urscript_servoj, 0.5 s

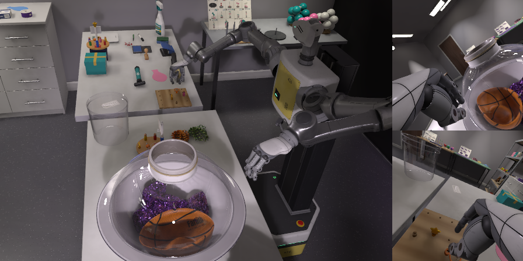R joints -3 89 -16 112 64 -34 46, 549 -546 104, 7 21 -98, 99 -14 4, 12, tips 15 30 135, 17 71 135, 7 47 81, -11 44 71. L joints 52 132 -64 134 38 -34 89, 504 551 397, 40 15 -91, -85 -31 -42, 8, tips 17 -38 134, 25 -62 136, 7 -63 135, -12 -64 131. Torso joints 661. Base. Camera 908 1289 1204, -21 -76 -62, -97 23 5
servoj([-0.0531, 1.5555, -0.2760, 1.9496, 1.1206, -0.6001, 0.7946]) # right
rq_move(225) # right
set_thumb([0.015, 0.030, 0.135]) # right
set_index([0.017, 0.071, 0.135]) # right
set_middle([0.007, 0.047, 0.081]) # right
set_ring([-0.011, 0.044, 0.071]) # right
servoj([0.9109, 2.2965, -1.1183, 2.3436, 0.6697, -0.5863, 1.5561]) # left
rq_move(236) # left
set_thumb([0.017, -0.038, 0.134]) # left
set_index([0.025, -0.062, 0.136]) # left
set_middle([0.007, -0.063, 0.135]) # left
set_ring([-0.012, -0.064, 0.131]) # left
set_torso([0.661])
set_base([0.000, 0.000, 0.0000])

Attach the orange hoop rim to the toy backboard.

servoj([-0.0573, 1.5185, -0.2949, 1.9219, 1.0905, -0.5852, 0.7815]) # right
set_thumb([0.016, 0.030, 0.135]) # right
set_index([0.017, 0.071, 0.136]) # right
servoj([0.9105, 2.2965, -1.1172, 2.3442, 0.6701, -0.5878, 1.5558]) # left
rq_move(235) # left
set_thumb([0.016, -0.038, 0.134]) # left
set_index([0.025, -0.063, 0.136]) # left
set_base([0.000, 0.000, -0.0002])
